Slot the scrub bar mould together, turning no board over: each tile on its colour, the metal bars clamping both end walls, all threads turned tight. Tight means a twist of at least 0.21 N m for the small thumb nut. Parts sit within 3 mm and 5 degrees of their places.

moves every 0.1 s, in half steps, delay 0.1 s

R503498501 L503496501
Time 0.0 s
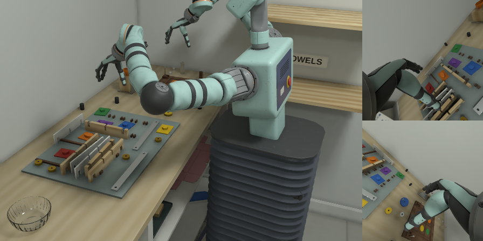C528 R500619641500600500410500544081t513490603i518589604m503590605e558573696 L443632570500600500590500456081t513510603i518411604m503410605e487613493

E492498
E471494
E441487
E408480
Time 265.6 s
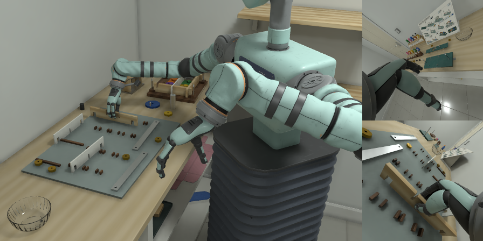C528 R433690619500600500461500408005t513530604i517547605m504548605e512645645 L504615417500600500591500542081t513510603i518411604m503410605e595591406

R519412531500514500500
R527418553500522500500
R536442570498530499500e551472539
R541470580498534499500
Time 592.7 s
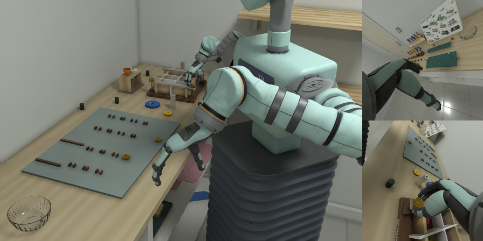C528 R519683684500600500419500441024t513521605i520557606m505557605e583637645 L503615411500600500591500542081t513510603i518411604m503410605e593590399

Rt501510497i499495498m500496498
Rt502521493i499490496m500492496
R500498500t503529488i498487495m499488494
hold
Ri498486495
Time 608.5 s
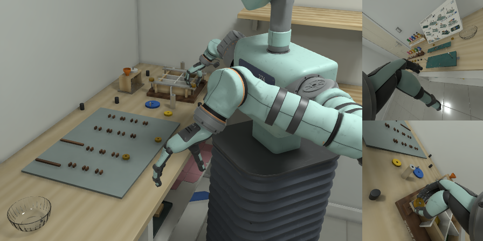C528 R519683684500600500400500496018t511523604i520554605m504554604e592642636 L503615410500600500591500542081t513510603i518411604m503410605e593590399

R497498500500510500500t512526490m500491496
R500498497500510500500
hold
hold
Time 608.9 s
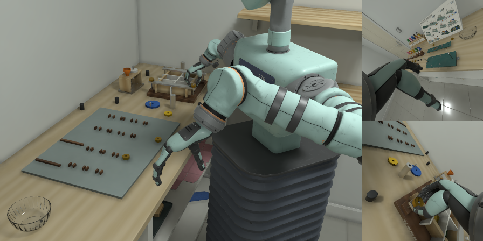C528 R519683684500600500400500502018t511523604i520555605m504553604e593642635 L503615411500600500591500542081t513510603i518411604m503410605e593590399

hold
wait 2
R500498497500490500500t506513496i499493498m500496498
R500498497500478500500t500499500i500499500m500499500
R501498496500470500500i500501500m500501500
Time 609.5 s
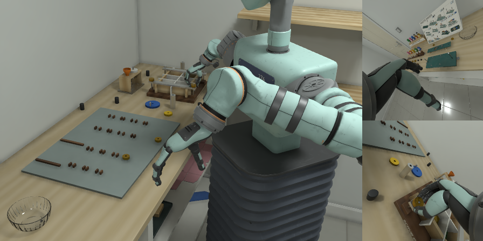C528 R519683684500600500400500493019t511523604i520555605m504554604e592641636 L503615411500600500591500542081t513510603i518411604m503410605e593590399

R501498496500460500500t500499500i500501500m500502500
R503498497501434498500t501499500i500502500m500502500e463486537
R501498498501416498500t501498500i500502500m500503500
R500496500500442500500t500496500i500503500m500503500
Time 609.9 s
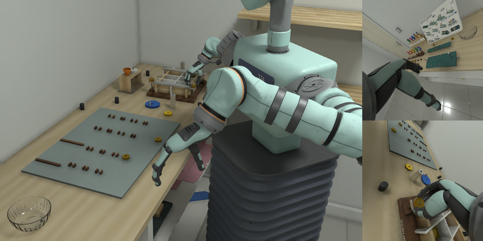C528 R519683684500600500410500456024t511521604i520557605m504557604e588640641 L503615410500600500591500542081t513510603i518411604m503410605e593590399

R500496500500480500500i500502500
Rm500501500
R501496498t501499500m501501500
Rt501503500i500497500m502499501
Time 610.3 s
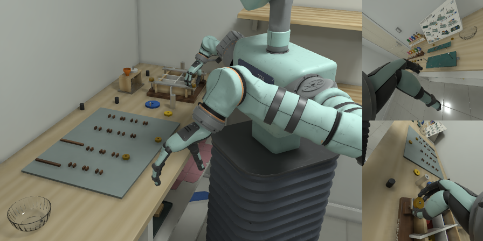C528 R519683684500600500419500441029t512517604i520560605m504559604e583637645 L503615411500600500591500542081t513510603i518411604m503410605e593590399

Rt501505500i500495500m501497501
hold
Rt500504500i500495500m500495500
Rt500498500i499500500m500495500
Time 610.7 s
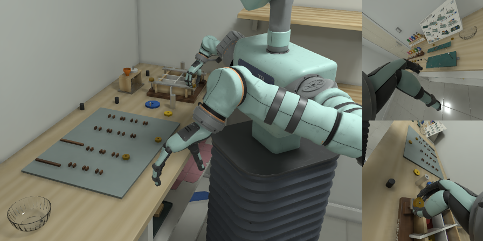C528 R519683684500600500419500441023t512520604i520555606m505555606e583637645 L503615410500600500591500542081t513510603i518411604m503410605e593590399

Rt501509498i499495498m500496498
Rt502520494i498491497m500492496
Rt502521494i499490497m500492496
Rt502518495i499492498
Rt501518495i499490498m500491497
Rt501518494i498490497
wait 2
Rt501520494m499490496
Ri499490497
Rt501521493
Ri499489497
R500498500500502500500t501522492i498489496m500489495
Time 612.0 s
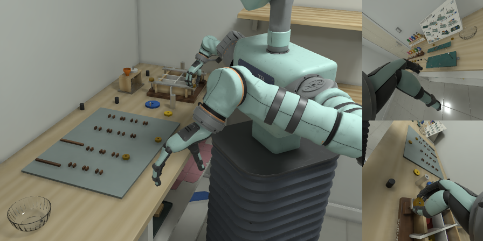C528 R519683684500600500419500441019t513523604i521554605m505555605e583637645 L503615411500600500591500542081t513510603i518411604m503410605e593590399

R500498500500514500500
R500498500500526500500t501523491
R500498500500534500500t502524491i498488496m499488495
R502498501499536502500t503525490m499487494
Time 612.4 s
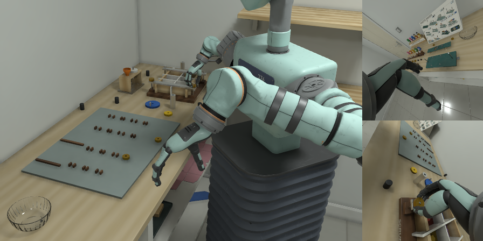C528 R519683684500600500410500456019t511523604i520553605m506556605e586638642 L503615410500600500591500542081t513510603i518411604m503410605e593590399

R500496503499536502500
R500498503500534500500t506525490m499486494
R500498503500530500500e515512481
R499496504500526500500t509524490m499484493
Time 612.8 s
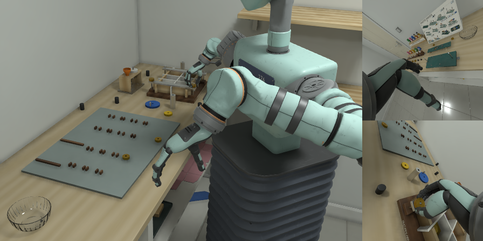C528 R519683683500600500402500480018t507524603i521552605m506557605e591641638 L503615410500600500591500542081t513510603i518411604m503410605e593590399

R499498504500516500500t511524491
hold
Rt513525490
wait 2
R499498507500504500500
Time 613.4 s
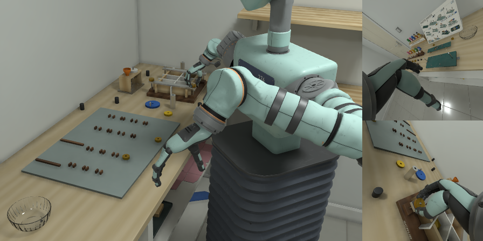C528 R519683683500600500401500486018t507524603i521552605m507557605e591641637 L503615410500600500591500542081t513510603i518411604m503410605e593590399

Rt513525490m497483493
R498498506501506498500
R498498506501510498500t514526490
R499498504500512500500i496489496m499486494
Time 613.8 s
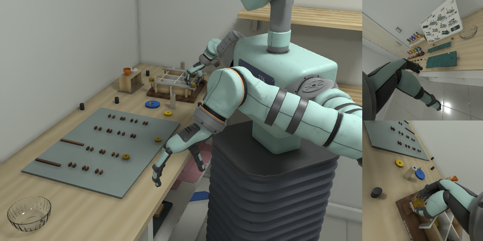C528 R519683684500600500401500490017t509524604i522552605m504555605e592641637 L503615410500600500591500542081t513510603i518411604m503410605e593590399

R499498504500512500500
R498498506500512500500
R498498506500512500500
R498498506500512500500
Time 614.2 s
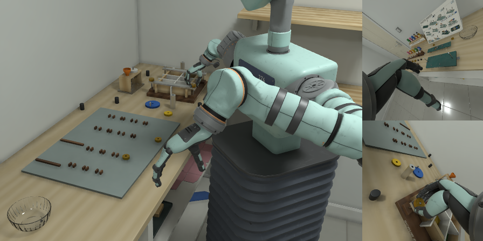C528 R519683683500600500400500497018t509524604i522552605m504555605e593642636 L503615410500600500591500542081t513510603i518411604m503410605e593590399

R498498506500514500500t514526489i496488495
R498498506500514500500
R499498507500512500500
R498498506500508500500
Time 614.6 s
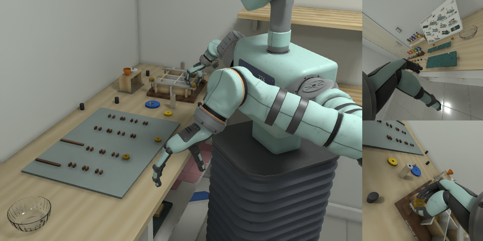C528 R519683684500600500400500505018t511523604i521554605m504554605e594642635 L503615410500600500591500542081t513510603i518411604m503410605e593590399

R499498502
Ri497485495m501490496
hold
hold
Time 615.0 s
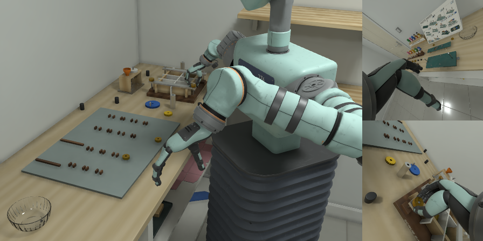C528 R519683684500600500400500506018t512523604i520555605m505553605e594642635 L503615411500600500591500542081t513510603i518411604m503410605e593590399

hold
R500498497500490500500t506514496i498492498m500494498
R500498497500478500500t499500500i500499500m499500500
R501498498500472500500t500499500i500501500m500501500
R501498498500464500500t500499500i500501500m500502500
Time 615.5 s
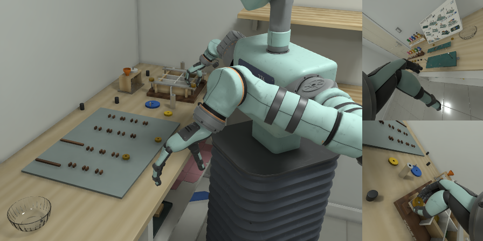C528 R519683684500600500400500495020t512522604i520556606m504554605e592641637 L503615411500600500591500542081t513510603i518411604m503410605e593590399

R501498498500454500500t500498500i500502500m500502500
R501498498501446498500t500498500i500502500m500503500
R503498500501442498500t500496500i500504500m500505500e463490529
R502498501498446499500t500497500m501505500
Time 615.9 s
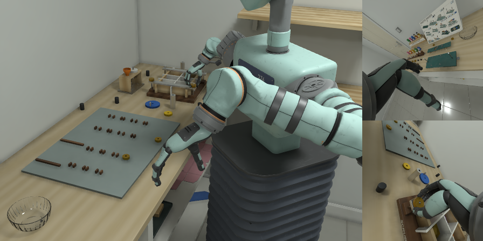C528 R519683684500600500409500459026t512520604i520558606m504558605e586638643 L503615410500600500591500542081t513510603i518411604m503410605e593590399

R500496500500466500500t501499500
Rm501501500
hold
Rm500499500
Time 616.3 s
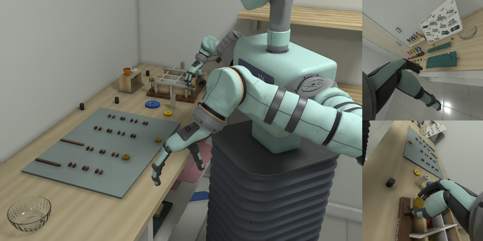C528 R519683684500600500419500441031t513518604i520561606m505562605e583637645 L503615411500600500591500542081t513510603i518411604m503410605e593590399

Rt500502500i500495499m500497500
Rt500504500i500493499m500495500
R498498499498500499500t500504500i500494500m500495500
Rt500504500i500495500m500495500
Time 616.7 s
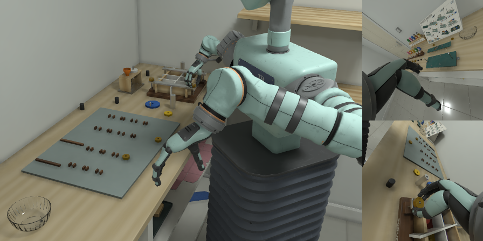C528 R519683684500600500419500441024t513520604i520557605m505558605e583637645 L503615411500600500591500542081t513510603i518411604m503410605e593590399

Rt500499500i500501500m500495500
Rt500505499i499497499m500498499
Rt501516496i498492498m500494497
Rt502521494i498490497m499492496
Rt501519494
Rt501520494i499490497m500490497
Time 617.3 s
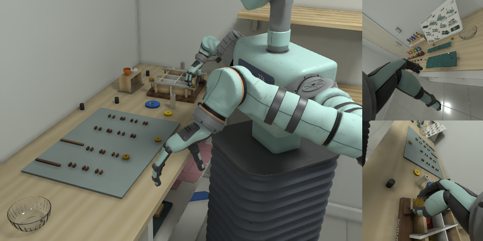C528 R519683684500600500419500441020t513523604i520554605m505555605e582637645 L503615411500600500591500542081t513510603i518411604m503410605e593590399

Ri499489497
R500498500500502500500t501520493m500490496
R500498500500514500500t501521493
R500498500500528500500t501522492m499489495
R500496500502534501500i498489496
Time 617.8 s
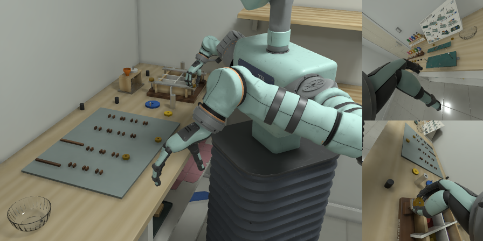C528 R519683684500600500415500447019t513523604i521554605m506555605e583637645 L503615410500600500591500542081t513510603i518411604m503410605e593590399

R500496500502536501500t503524491i498489496m499488495
R500498500500536500500t505526490i497488496m499486494
R500498503500534500500t507527490i497488496
R500496503500530500500
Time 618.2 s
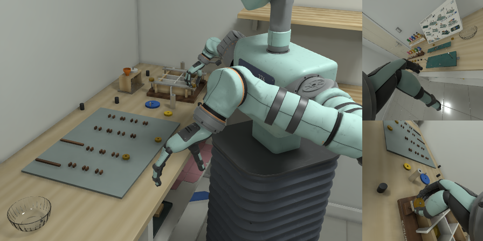C528 R519683683500600500404500472018t508523604i521552605m505556605e589639640 L503615410500600500591500542081t513510603i518411604m503410605e593590399

R500496503500526500500m499485493
R499498504500518500500t511527489m499484493
hold
hold
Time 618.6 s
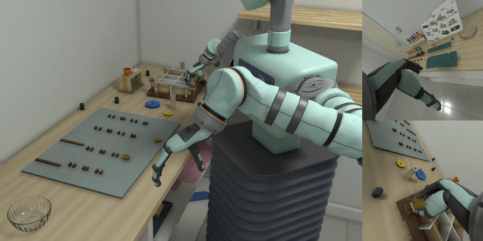C528 R519683683500600500401500486018t507524604i521551605m506557606e592640638 L503615410500600500591500542081t513510603i518411604m503410605e593590399

Rt513527489
hold
Rt514527489
R499498507500504500500
R498498509500506500500
R497498507500508500500t514527489
R498498506500508500500
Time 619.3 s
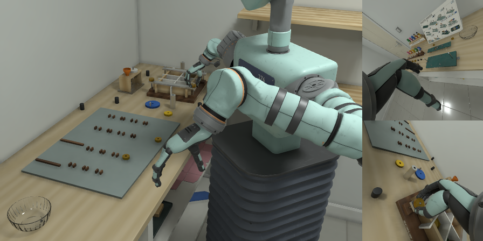C528 R519683684500600500401500489018t509523604i522552605m506556605e592640637 L503615410500600500591500542081t513510603i518411604m503410605e593590399

R498498506500508500500
R498498506500510500500
R498498506500510500500t514527488i496488495
R498498506500510500500
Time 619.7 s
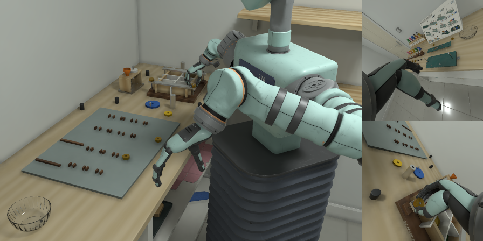C528 R519683684500600500400500494018t509523604i522552605m506556605e593640637 L503615410500600500591500542081t513510603i518411604m503410605e593590399

R498498506500510500500
R498498506500510500500
R498498506500510500500t515528488
R498498506500508500500
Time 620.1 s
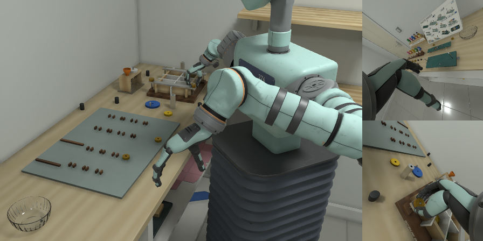C528 R519683683500600499400500500018t510523604i522552605m506556605e593641636 L503615410500600500591500542081t513510603i518411604m503410605e593590399

hold
hold
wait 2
R498498506502492501500t509515496i498494498m499491497
R498498506500480500500t500499500i500499500m500499500e488502508
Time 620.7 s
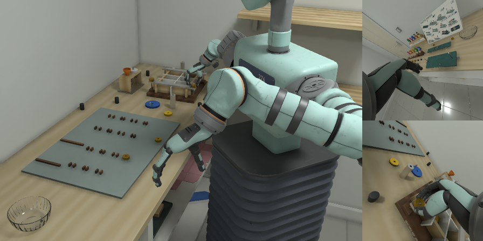C528 R519683683500600500400500499018t510523604i522552605m506556605e594641636 L503615410500600500591500542081t513510603i518411604m503410605e593590399

R499498504500472500500i500501500m500501500
R500498503500462500500t500499500i500502500m500502500
R500498503500436500500t500499500i500502500m500502500
R500498503500416500500t500498500i500502500m500503500
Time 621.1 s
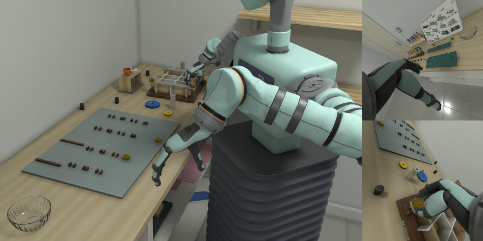C528 R519683684500600500407500464023t510521604i522555605m505558606e588639641 L503615410500600500591500542081t513510603i518411604m503410605e593590399

R502498501500442500500t501495500i499506500m500504500
R500496500501480498500t502497500i498507500m500502500
Ri498505500
R501496498500500500500t501500500i499501500m500499499
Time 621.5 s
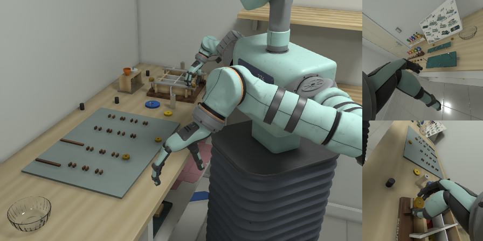C528 R519683684500600500419500441031t512517604i521561605m505561606e583636646 L503615411500600500591500542081t513510603i518411604m503410605e593590399

Rt501501500
hold
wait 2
R501494498t500496500i500504500m500504500
R501492498
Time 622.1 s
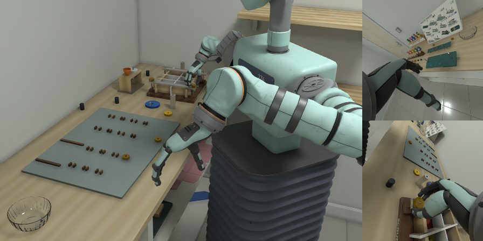C528 R519683684500600500419500441030t513518604i520561605m505560605e583636646 L503615411500600500591500542081t513510603i518411604m503410605e593590399

R501488498
R500486500
R500490500
hold
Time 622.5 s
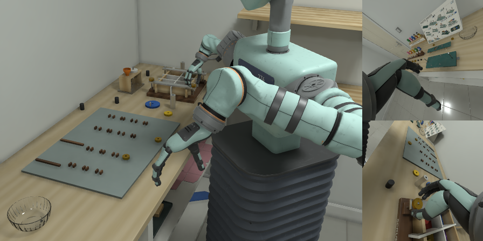C528 R519681684500600500419500441037t512514604i521564605m505564605e583635646 L503615411500600500591500542081t513510603i518411604m503410605e593590399

hold
R498486496t500499500i499501500m500502500e500500500
R497474487500498500500e503504497
R488472464500492500500m500501500e505512491
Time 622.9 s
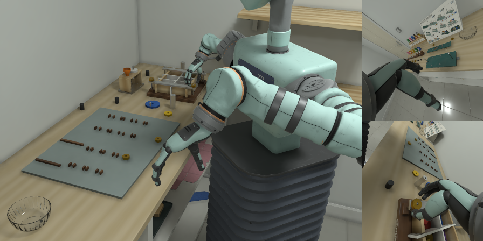C528 R519680684500600500419500441038t512514604i520565605m505565605e584635646 L503615411500600500591500542081t513510603i518411604m503410605e593590399

R477476440500486500500e508510491
R472486420500482500500e512508489
R468494409500480500500e509510489
R464496404497480500500e502514491
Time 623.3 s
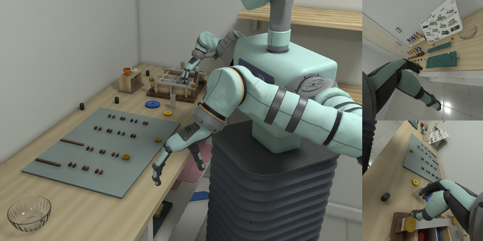C528 R514676669500600501426501432039t512514604i520565605m505566605e586638643 L503615411500600500591500542081t513510603i518411604m503410605e593590399

R464498404497480500500
R464498404497478500500
R464498404497478500500
R464498404499478502500
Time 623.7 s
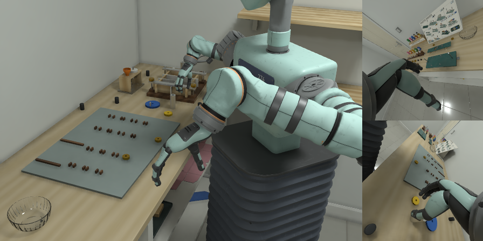C528 R507676651500600500436501423039t512514604i520565605m505566605e585640643 L503615410500600500591500542081t513510603i518411604m503410605e593590399

R466498403499478502500e471518504
R464498404497480500500e461520507
R464498404498480499500e453518511
R464498404500478500500e447518511
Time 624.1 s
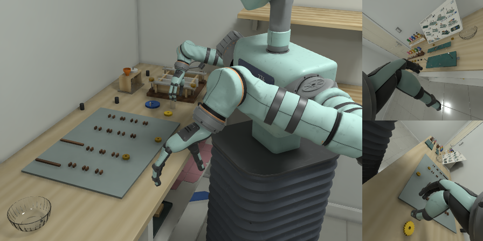C528 R498676627500600501451501413039t512514604i520565605m505566605e576644644 L503615410500600500591500542081t513510603i518411604m503410605e593590399

R464496404499478502500e439508518
R464496404497480500500
R464498404497480500500
R466500405497478500500
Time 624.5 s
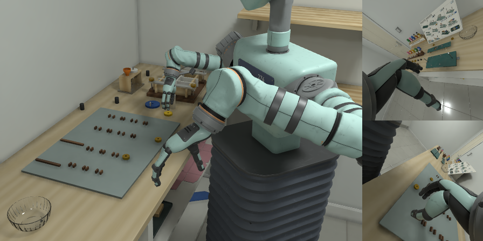C528 R490676606501600501466501406039t512514604i520565605m505566605e561646648 L503615410500600500591500542081t513510603i518411604m503410605e593590399

R468506407497478500500
R470524416499482502500e424534479
R475540433499486502500e444544467
R486542460499492502500e473536470
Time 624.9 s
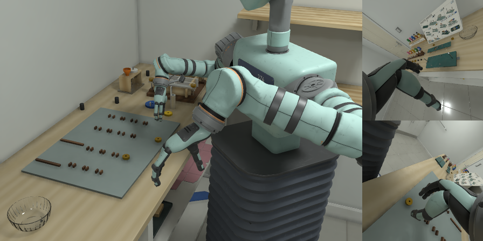C528 R483679589500600501479501402039t512514604i520565605m505566605e547650646 L502615410500600500591500542081t513510603i518411604m503410605e593590399

R497534485500496500500e498526477
R503520497e504514488
hold
hold
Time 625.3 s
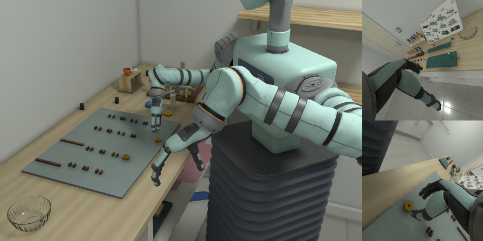C528 R482687583501600500483501401039t512514604i520565605m505566605e544656642 L503615410500600500591500542081t513510603i518411604m503410605e593590399

hold
hold
hold
hold
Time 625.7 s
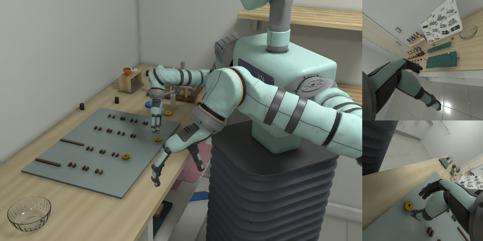C528 R481687583500600500483500401039t512514604i520565605m505566605e544656642 L502615410500600500591500542081t513510603i518411604m503410605e593590399

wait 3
R500496503
hold
hold
R503498500
